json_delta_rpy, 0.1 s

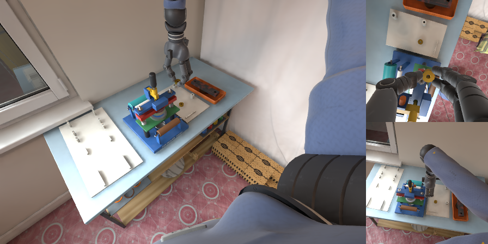R 714 -297 273, 0 0 -100, -87 -49 -1, 18, tips 0 -20 176, 15 20 178, -15 21 178. Base. Camera 126 -41 716, 59 -28 -76, -44 -90 0

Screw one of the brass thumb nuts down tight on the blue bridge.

{"arm": {"position": {"x": -1.8, "y": 15.7, "z": 4.5}, "rotation": {"roll": 0.0, "pitch": 0.3, "yaw": -0.9}, "grip": 0.02}}
